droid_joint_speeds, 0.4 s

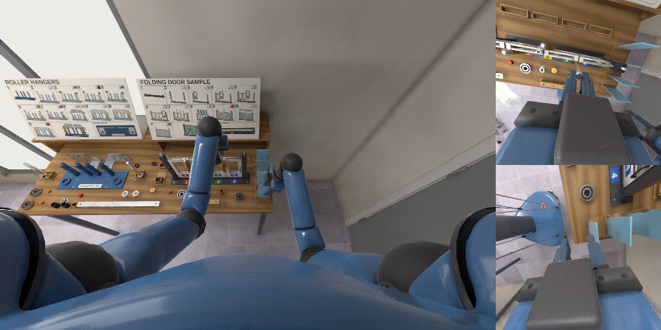R joints -10 2 109 19 -108 -74, 435 -85 217, 0 31 -95, 100 1 0, 36. L joints -11 20 102 -3 -107 11, 578 127 304, 26 0 -97, 1 -100 0, 12. Torso joints 845. Base. Head 0 58. Camera 99 0 956, 53 0 -85, 0 -100 0

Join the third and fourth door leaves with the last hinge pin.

[0.00, 0.00, 0.00, 0.00, 0.00, 0.00, 0.62, 0.00, -0.03, -0.04, 0.00, 0.06, 0.00, 1.00, 0.000, 0.000, 0.000, 0.000, 0.00, 0.00]
